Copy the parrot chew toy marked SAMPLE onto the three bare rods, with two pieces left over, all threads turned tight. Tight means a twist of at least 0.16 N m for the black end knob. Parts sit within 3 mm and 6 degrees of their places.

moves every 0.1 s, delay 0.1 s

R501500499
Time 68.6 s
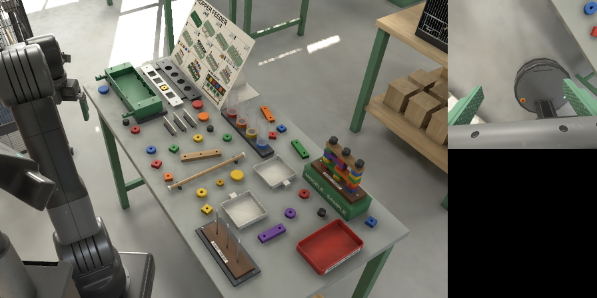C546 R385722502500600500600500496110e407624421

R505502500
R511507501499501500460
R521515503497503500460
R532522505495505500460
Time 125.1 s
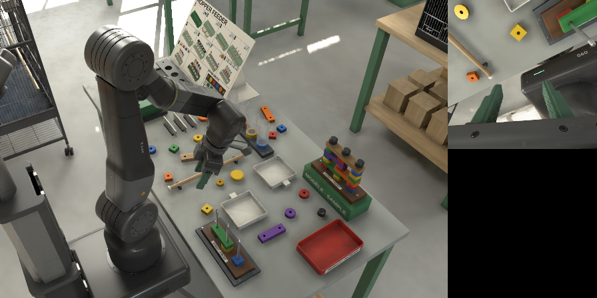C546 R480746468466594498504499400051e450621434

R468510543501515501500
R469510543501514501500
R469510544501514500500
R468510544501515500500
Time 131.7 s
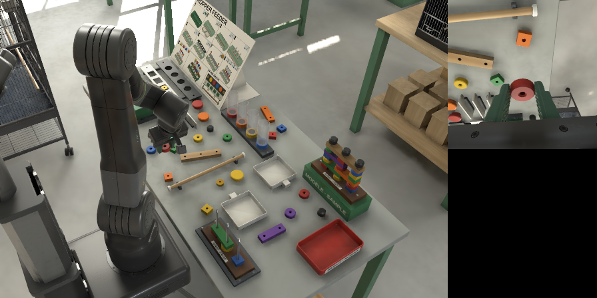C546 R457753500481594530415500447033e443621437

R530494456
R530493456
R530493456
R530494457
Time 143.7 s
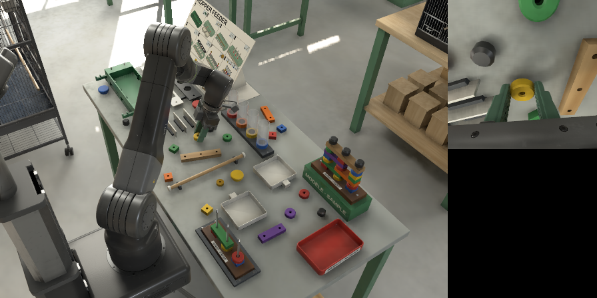C546 R479779542467594490530500405032e465654496

R511479454499496500500
R512483450499496500500
R512485448500496500500
R511485448500496500500
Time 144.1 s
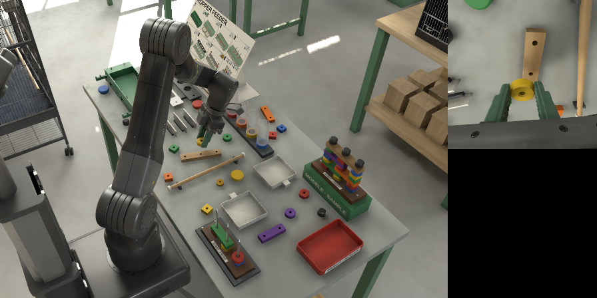C546 R484769521468594488536501407032e466641480

R512485449499497500500
R512485449499497500500
R512486449499496500500
R512486448499496499500
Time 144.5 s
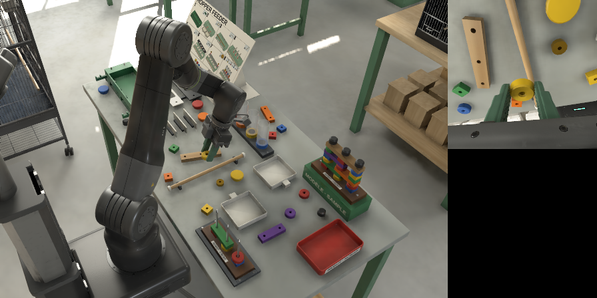C546 R489763499468594487541501409032e467633466

R512485449500496499500
R512485449500496500500
R512486449499496500500
R513486449499496500500
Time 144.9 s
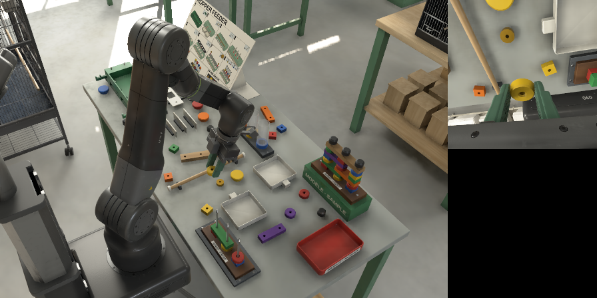C546 R494756476469594485546501411032e465627451

R512485449499497500500
R512485450499497500500
R511487453499496499500
R510489459499496499500
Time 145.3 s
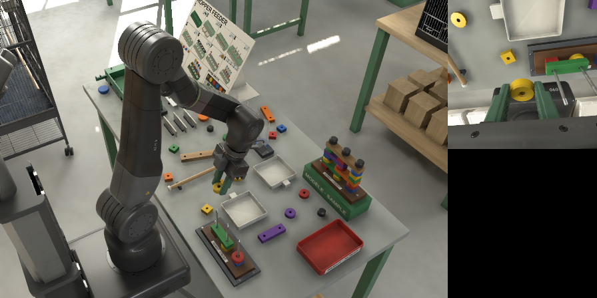C546 R499750454470594483550501413032e462623439

R508491470
R505494482499499500500
R502498492
hold
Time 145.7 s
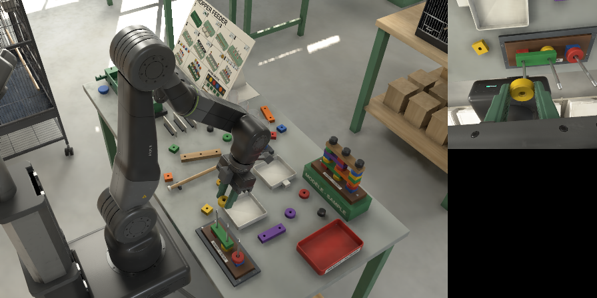C546 R502747443471594482553500415032e461623435

R500500499
hold
R499499499
R493500496
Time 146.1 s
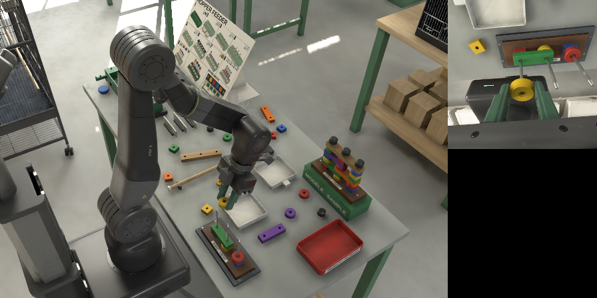C546 R502747442471594482553500415032e460623435

R487502493
R488504493
R492506495
R496506498
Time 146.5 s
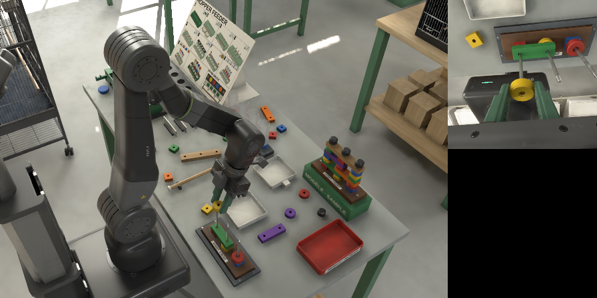C546 R497749440471594482553500415032e458622433

R498506500
hold
R500501500
hold
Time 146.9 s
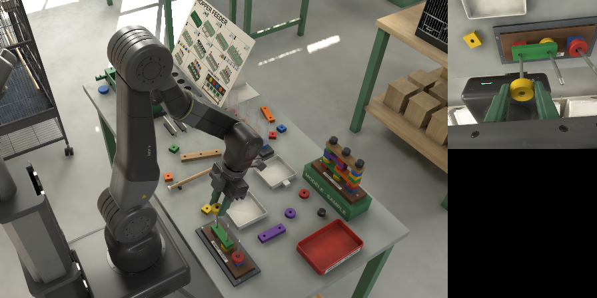C546 R497750440471594482553500415032e460622434

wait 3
R499500501
hold
R500500500
hold
hold
R499508500
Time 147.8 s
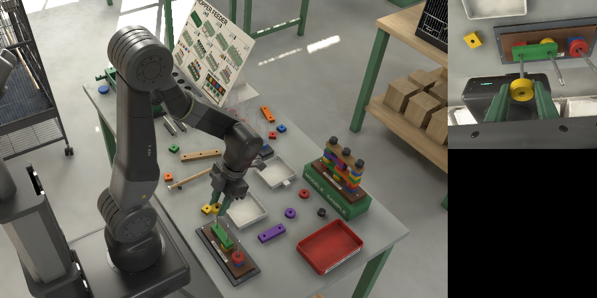C546 R497751440471594482553500415032e460622434

R499516500
R500526500
R500532500
R500532500
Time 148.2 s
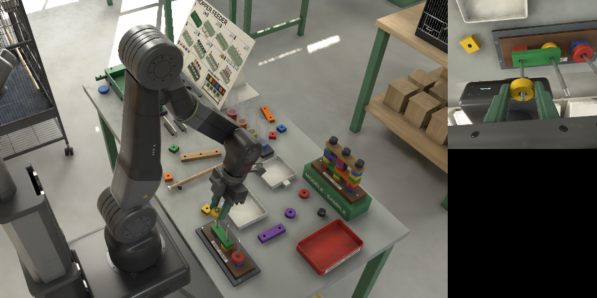C546 R497760440470594482553500415032e470626441

R500527500
R499519500
R499511500501500500511
hold
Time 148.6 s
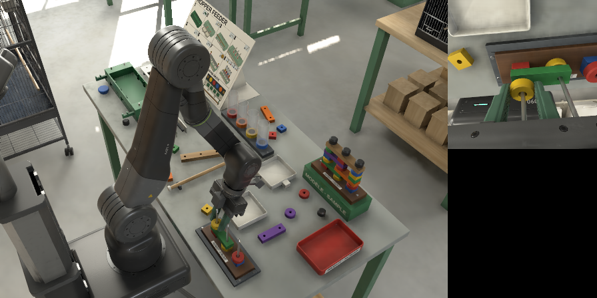C546 R497770440471594481553500415032e478630446

R500501500
hold
hold
hold
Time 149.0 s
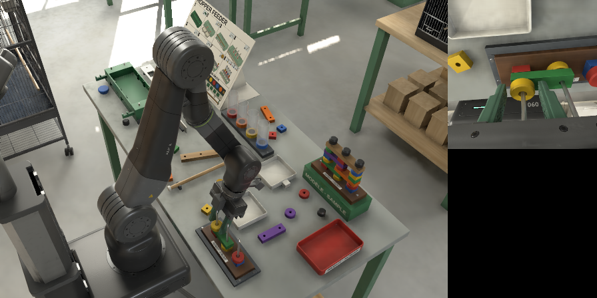C546 R497771440470594482553500415043e479630447

R502491501
R505480503500499499500
R505469503500497499500
R504461503501494499500
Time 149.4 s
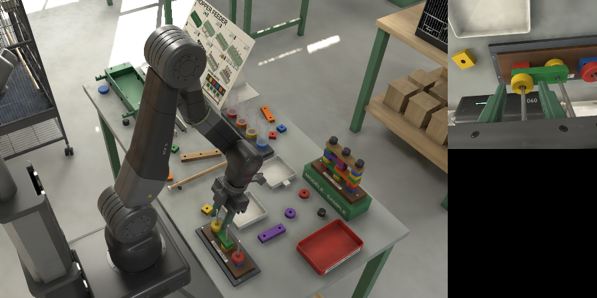C546 R499765441471594482554500416043e475628444

R505459512502491498500
R508463523502488498500
R512476536502486498500
R516489546502486497500
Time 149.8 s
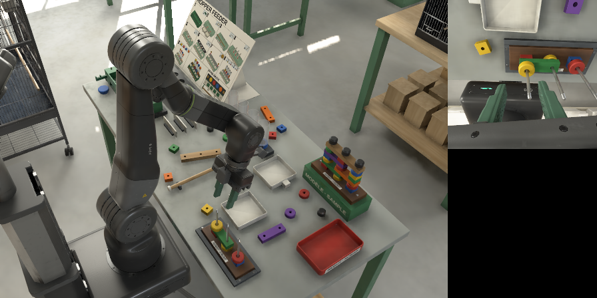C546 R502748448477595481566500425043e460623436

R517496551502487498500
R516499552503488498500
R517501552503489498500
R517501551503489498500
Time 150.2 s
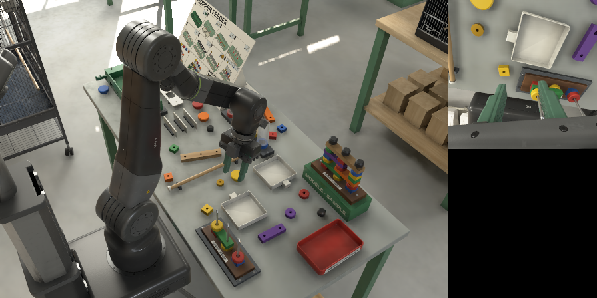C546 R511747473486597480581500441043e464626448

R516501551503488499500
R516500551503488499500
R516500551504489498500
R516500551504489498500
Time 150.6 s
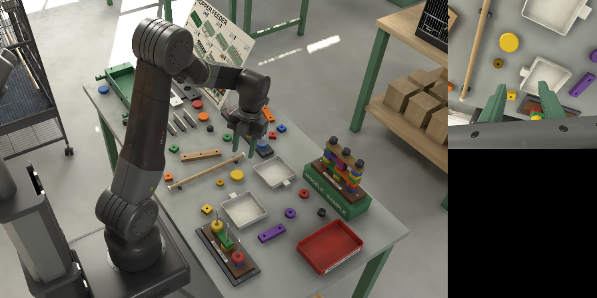C546 R517747493490598481589500454043e468630457

R516500550503489499500
R517500550503489499500
R517500551504488499500
R516500551504488499500
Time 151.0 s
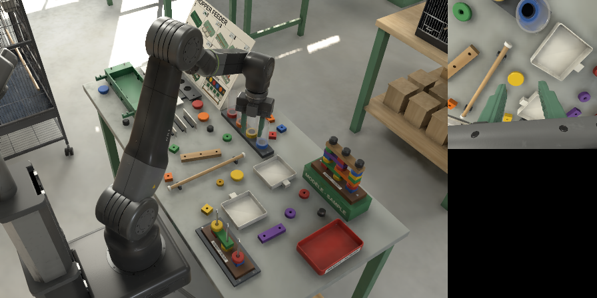C546 R526747519495599484596500473043e474639473

R515500550504489499500
R515499550504489499500
R516499550504488499500
R516500550504488500500
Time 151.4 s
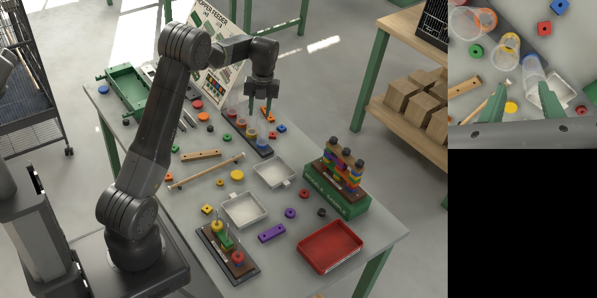C546 R533747542499599489600500490043e478650486

R516500550503489500500
R516500550503489500500
R515505550504488500500
R514512547505487500500
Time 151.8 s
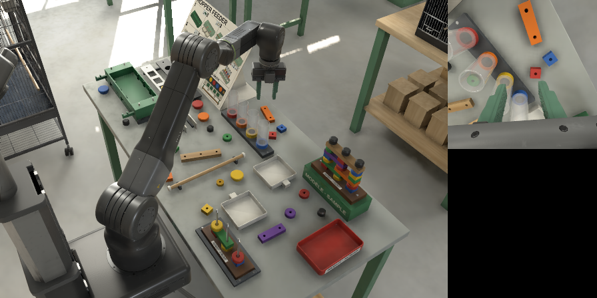C546 R541748565500600493600501508043e484667499

R511526538505485500500
R508538527505485500500
R505543515504489501500
R502541505502494501500
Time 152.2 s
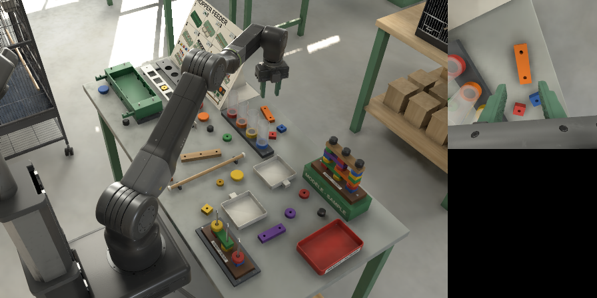C546 R545763578500600499596500528043e488684508

R500530499501497500500
R499518498
R499507499
hold
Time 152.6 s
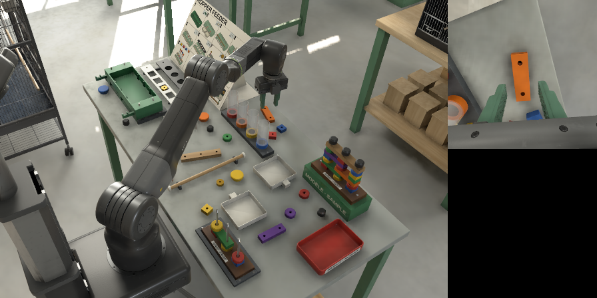C546 R545773578500600499595500531043e489688510

hold
R500499498
R500500498
R499505498
R499512498500501500500
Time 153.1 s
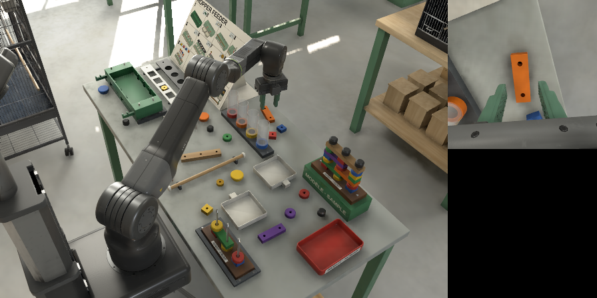C546 R545773578500600500595500531043e489688510

R499516498
R499517498
R499515499
R500511499
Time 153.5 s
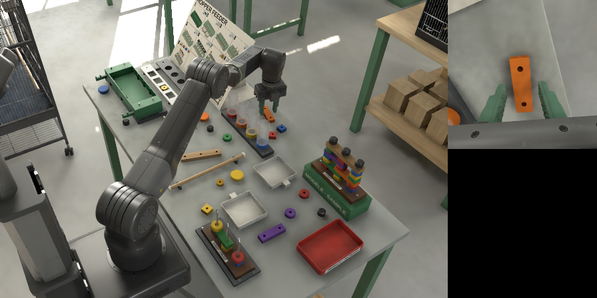C546 R545781578500600499595500530043e489690510

R500505499
hold
hold
R500499498501500500460
R500499498501500500460
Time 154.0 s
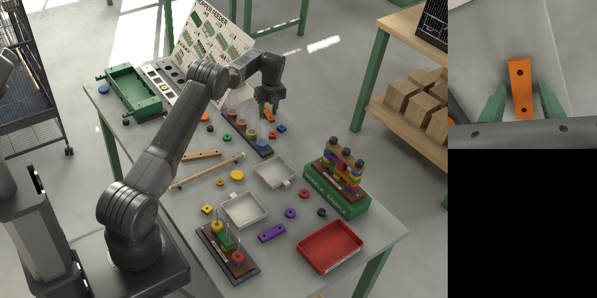C546 R545783578500600499595500530043e489692511

R499498499500500500460
hold
R500499499500500500471
R500499498
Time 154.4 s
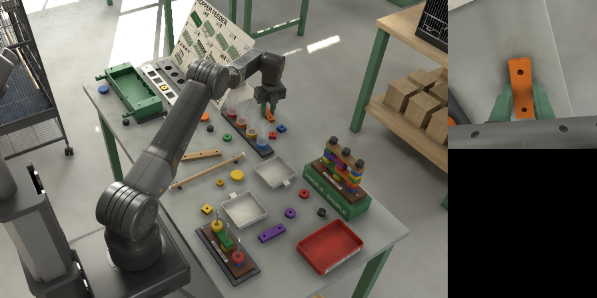C546 R545783578500600500595500530025e489692511

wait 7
R500499498
hold
hold
hold
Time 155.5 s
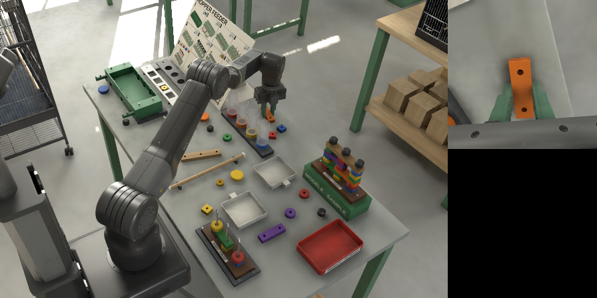C546 R545783578500600500595500530025e489691511

R500489499
R500478499
R499463498
R499453498
R499448496500499500500
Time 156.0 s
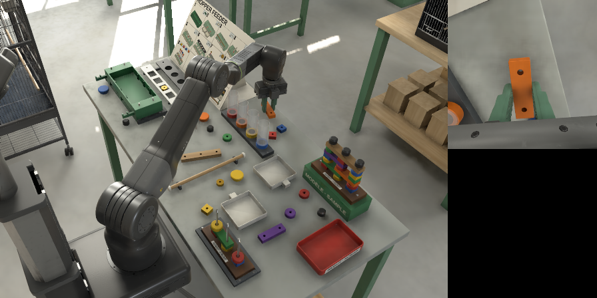C546 R545771578500600500595500530025e488684508

R497449491500498500500
R494454479500498500500
R490463467500498500500
R488476457500497500500
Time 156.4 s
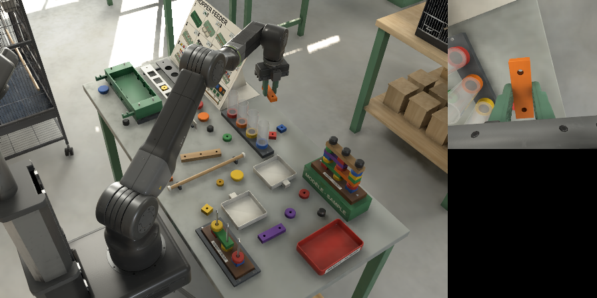C546 R543753573500600500595500532025e486673503

R486487452
R485493449499498500500
R485496448499498500500
R485497449500498500500
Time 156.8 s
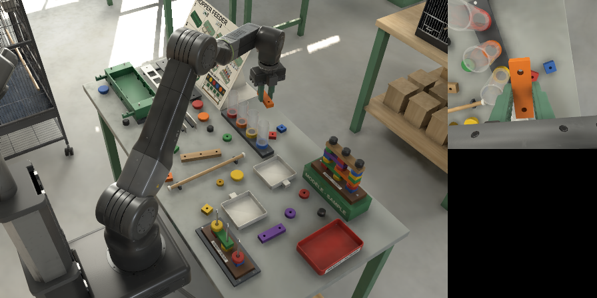C546 R536746551500600500593500536025e478649485

R485496449500498500500
R485496448499498500500
R485496448499498501500
R485497449500498501500
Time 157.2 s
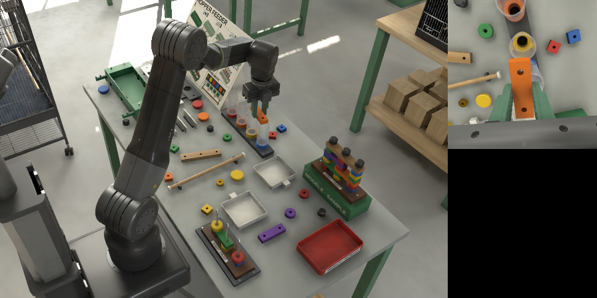C546 R530745531501600500592499538025e474639474

R485497449500498500500
R485496449499498500500
R485496449499498500500
R485497449500498500500
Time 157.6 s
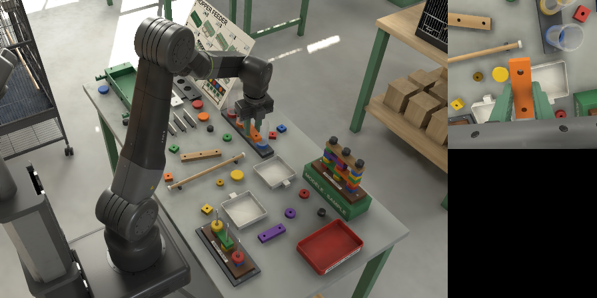C546 R524743509500600500591500541025e467630459

R485497449500498500500
R485497449499498500500
R485497450499498500500
R484496450500498500500
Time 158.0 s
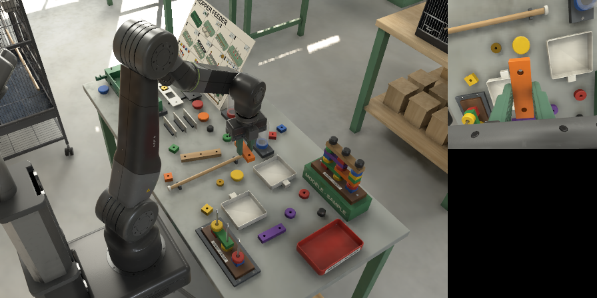C546 R516742484500600500589500545025e457623441

R485496449500498500500
R485497449499498500500
R485498450499498500500
R485497450499498500500
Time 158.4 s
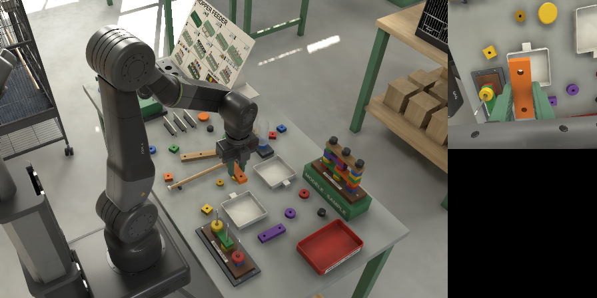C546 R510741464500600501588500547025e450621430

R485497450499498500500
R486497450499498500500
R486499451499498500500
R488506457499498500500
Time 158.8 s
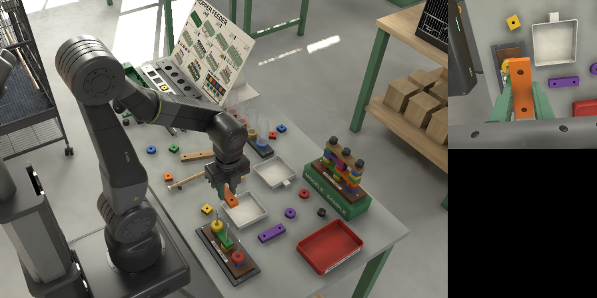C546 R503740442500600501587499550025e437620420

R490513466499498500500
R495516480499498500500
R499514493
R501508499
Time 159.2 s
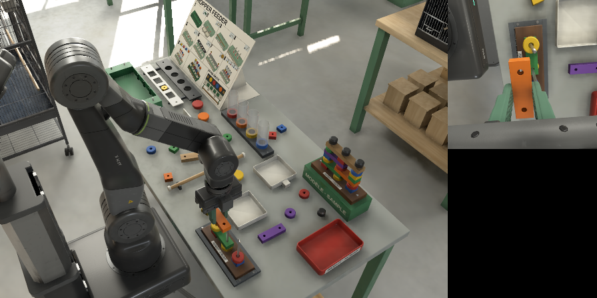C546 R498746427500600500585500552025e435620420

hold
hold
hold
hold
R501500502
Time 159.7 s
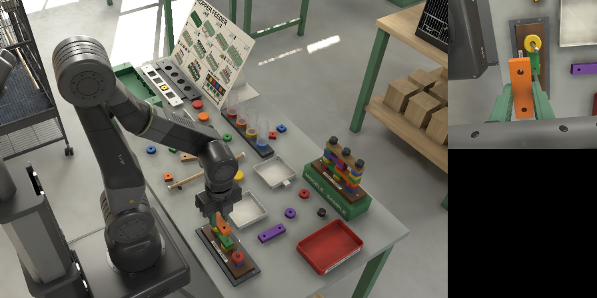C546 R498747427500600500585500553025e436620420

R501501502
hold
hold
hold
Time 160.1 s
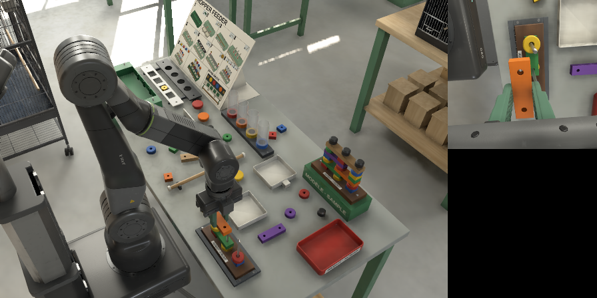C546 R499747427500600500585500553025e437620420

R506500497
R514501493
R519501491
R521502490
R515504492
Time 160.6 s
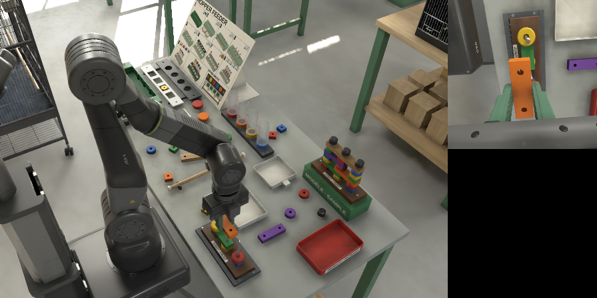C546 R505748424500600500585500553025e445620423

R508505496
R503505499
R501505500
R500504500
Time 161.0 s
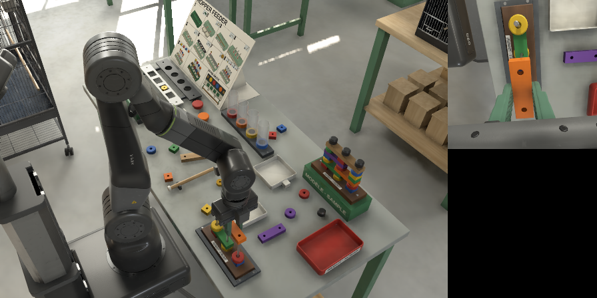C546 R508750422500600500585500553025e449620424

hold
hold
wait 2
R499507500
R499516500
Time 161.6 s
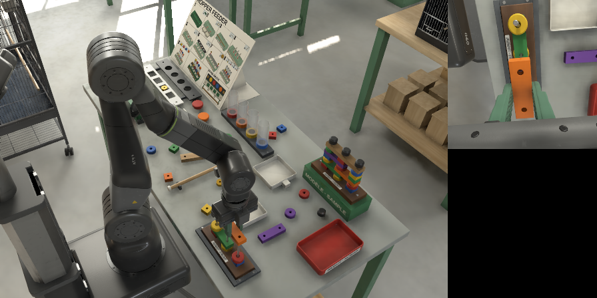C546 R508751422500600500585500553025e451620424

R500526501
R500532501
R500532500
R500527500
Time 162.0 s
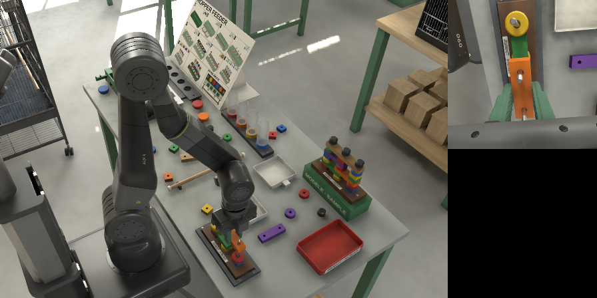C546 R508763422500600500585500553025e467624428

R499518500
R499511500500500500510
R499505500
hold
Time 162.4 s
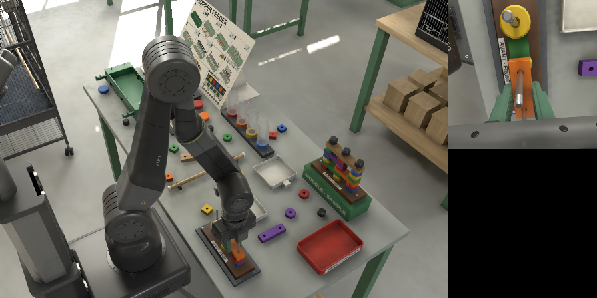C546 R508771422500600500585500553025e475626431

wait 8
R499500500
hold
hold
hold
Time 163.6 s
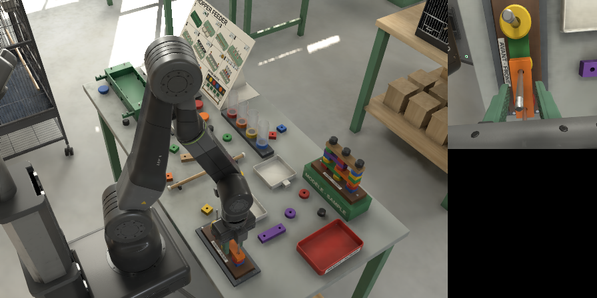C546 R508771422500600500585500553035e475626431

R499490500
R499480500
R500468500500503499500
R501461501499507500500
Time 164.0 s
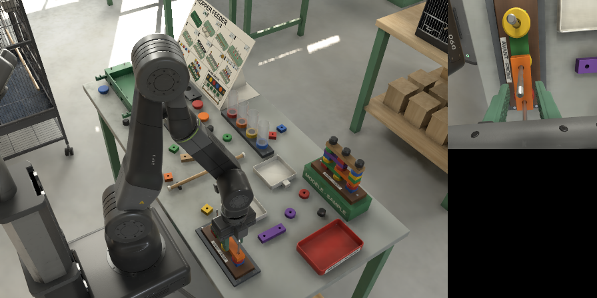C546 R508763422500600500586500551035e464623428

R503459510499510500500
R507463522499512499508
R512475535498514499500
R516487545498515500500
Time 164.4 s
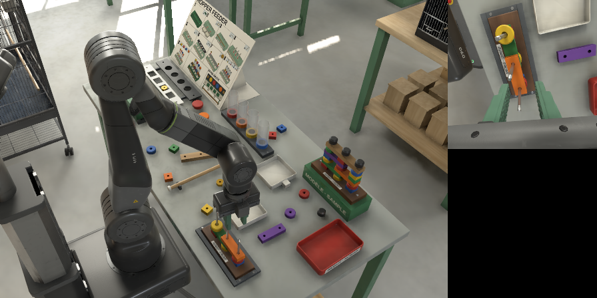C546 R510748429502600498593499537035e449620425

R518495550499514500500
R518497550499513500500
R518498550499513500500
R517498550499513500500
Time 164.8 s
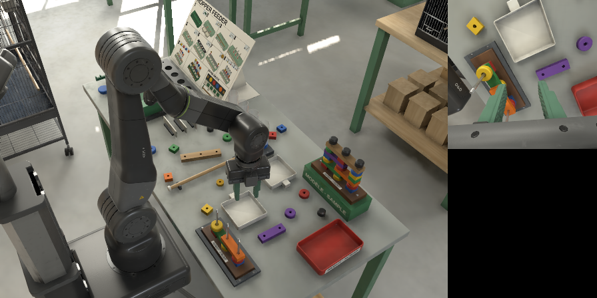C546 R518745450501600495599500517043e455621430

R517498550500513500500
R517498550500513500500
R517498550499513500500
R517498550499512500500
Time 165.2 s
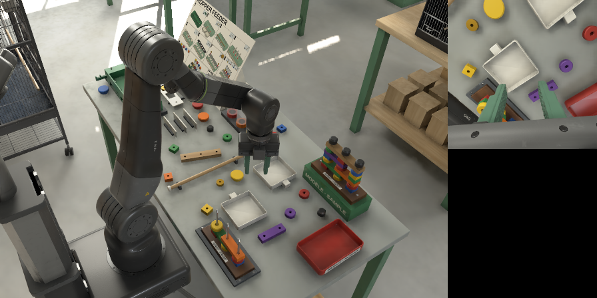C546 R526744472500600493600500497043e464624442

R517498549499512500500
R516497549499513500500
R516497549499513500500
R516497548500512500500
